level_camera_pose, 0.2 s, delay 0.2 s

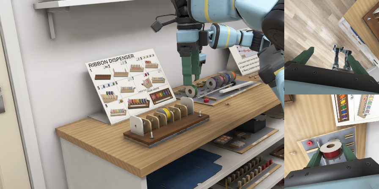R 216 390 1634, -14 98 15, -67 -20 71, 62. L 113 203 853, 0 100 0, 30 0 95, 110. Base. Camera 523, -2 28 96, 100 8 0
R554597658486598515433480571062 L528551463500600500530500595110 B500500500

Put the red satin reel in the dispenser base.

R542597636486598515433480571050
